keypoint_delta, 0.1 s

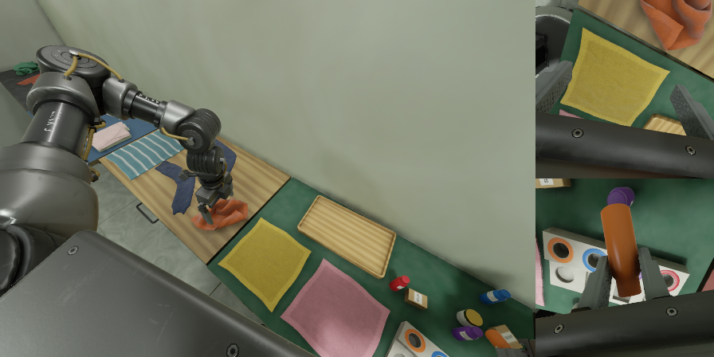R 593 659 8, -11 99 11, 94 14 -30, 30. L -155 556 377, 0 100 0, 42 0 91, 110. Base. Head 25 48. Camera 816, 0 75 67, 100 0 0

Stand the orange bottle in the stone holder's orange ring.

R485505525487499465476499461 L500500500
